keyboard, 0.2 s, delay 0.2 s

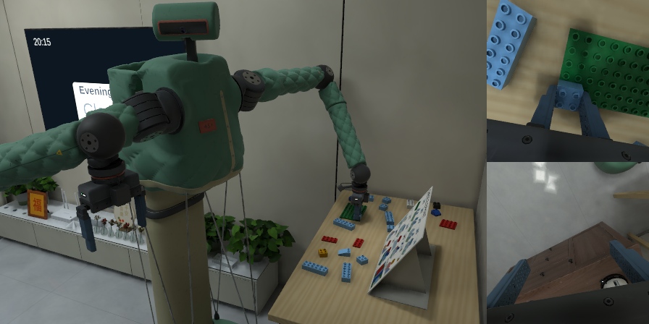R -276 433 759, 0 100 0, 65 0 76, 110. L 496 945 1744, 0 100 0, 45 0 89, 30. Base. Camera 970, -1 35 94, 100 4 0

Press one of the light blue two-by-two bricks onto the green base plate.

L> r2 z12
